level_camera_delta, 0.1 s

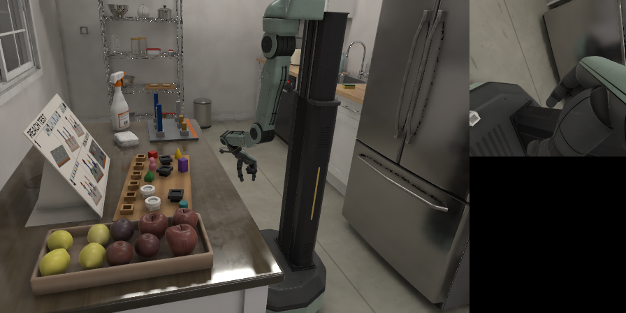R 113 873 1761, 13 85 -51, 85 17 50, 38, tips 20 17 149, 20 95 150, 8 53 90, -14 48 80. Base. Camera 1462, 2 39 92, 100 -4 0

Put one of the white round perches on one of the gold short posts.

R516515463509499490499t500500500i500500500m500500500r500500500 B500500500
